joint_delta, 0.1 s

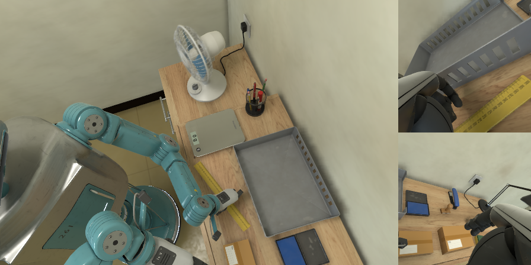R joints 120 1 -90 89 -104 90 -91, 476 77 338, 0 0 -100, 100 0 0, 96, tips 15 -12 123, 21 106 124, 4 106 125. L joints 29 18 -28 101 -11 -114 85, 480 274 23, -1 -3 -100, -37 -93 3, 29, tips 17 -17 107, 16 -77 108, 6 -43 74. Torso joints 320. Camera 581 150 996, -32 30 -90, 86 49 -14

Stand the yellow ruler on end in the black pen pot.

L489497494480491524511499t500500500i500501500m500500500
